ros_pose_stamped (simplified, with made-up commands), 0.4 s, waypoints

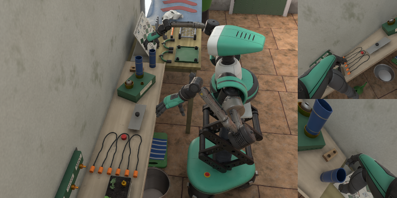R 563 -414 171, 4 -21 -98, 98 18 0, 66, tips 15 6 124, 24 87 126, 6 87 125, -10 40 66, -22 39 59. L 351 429 335, 0 0 -100, -100 1 0, 96, tips 15 12 123, 21 -106 124, 4 -106 125, -13 -107 122, -28 -104 102. Base. Camera 289 1436 1316, 12 -74 -66, -99 -15 -2
right_pose: {position: {x: 0.5625, y: -0.4139, z: 0.1708}, orientation: {x: 0.636, y: 0.764, z: -0.071, w: 0.082}}
right_gripper: {position: 0.0657}
right_thumb: {thumb_x: 0.0155, thumb_y: 0.0063, thumb_z: 0.1245}
right_index: {index_x: 0.0235, index_y: 0.0867, index_z: 0.1256}
right_middle: {middle_x: 0.0064, middle_y: 0.0872, middle_z: 0.1253}
right_ring: {ring_x: -0.0098, ring_y: 0.0399, ring_z: 0.0660}
right_little: {little_x: -0.0215, little_y: 0.0389, little_z: 0.0594}
left_pose: {position: {x: 0.3506, y: 0.4293, z: 0.3353}, orientation: {x: 0.705, y: -0.709, z: -0.001, w: 0.002}}
left_gripper: {position: 0.0960}
left_thumb: {thumb_x: 0.0151, thumb_y: 0.0120, thumb_z: 0.1231}
left_index: {index_x: 0.0211, index_y: -0.1057, index_z: 0.1242}
left_middle: {middle_x: 0.0040, middle_y: -0.1062, middle_z: 0.1253}
left_ring: {ring_x: -0.0125, ring_y: -0.1069, ring_z: 0.1215}
left_little: {little_x: -0.0281, little_y: -0.1044, little_z: 0.1022}
base: {forward: 0.0000, left: 0.0000, turn_left: 0.000}

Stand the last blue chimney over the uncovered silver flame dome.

right_pose: {position: {x: 0.5625, y: -0.4134, z: 0.1264}, orientation: {x: 0.634, y: 0.766, z: -0.070, w: 0.082}}
right_gripper: {position: 0.0656}
right_thumb: {thumb_x: 0.0156, thumb_y: 0.0058, thumb_z: 0.1245}
right_index: {index_x: 0.0235, index_y: 0.0866, index_z: 0.1256}
right_middle: {middle_x: 0.0065, middle_y: 0.0870, middle_z: 0.1253}
right_ring: {ring_x: -0.0098, ring_y: 0.0397, ring_z: 0.0663}
right_little: {little_x: -0.0207, little_y: 0.0396, little_z: 0.0595}
left_pose: {position: {x: 0.3507, y: 0.4292, z: 0.3353}, orientation: {x: 0.705, y: -0.709, z: -0.001, w: 0.002}}
base: {forward: 0.0001, left: 0.0000, turn_left: 0.000}
